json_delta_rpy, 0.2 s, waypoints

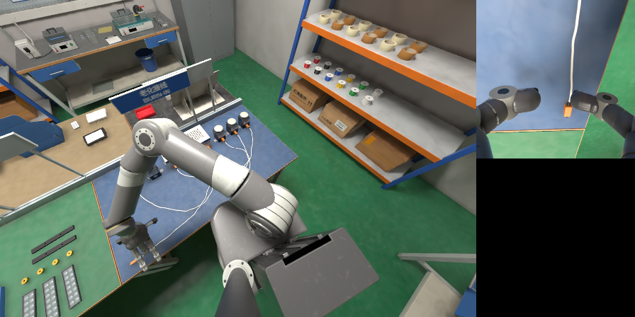R 228 548 876, -12 16 -98, -97 -23 8, 31, tips 0 -28 158, 30 123 158, 0 26 161, -30 125 157. Base. Camera 1 131 1783, 46 -20 -86, -39 -92 0

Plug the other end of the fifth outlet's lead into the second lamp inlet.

{"arm": {"position": {"x": -31.0, "y": 42.1, "z": -8.4}, "rotation": {"roll": 0.5, "pitch": -1.4, "yaw": 6.6}, "thumb": {"thumb_x": 0.0, "thumb_y": -0.2, "thumb_z": 0.1}, "index": {"index_x": 0.0, "index_y": 1.9, "index_z": -1.9}, "middle": {"middle_x": 0.0, "middle_y": 0.1, "middle_z": -0.1}, "ring": {"ring_x": 0.0, "ring_y": 0.1, "ring_z": 0.3}}}
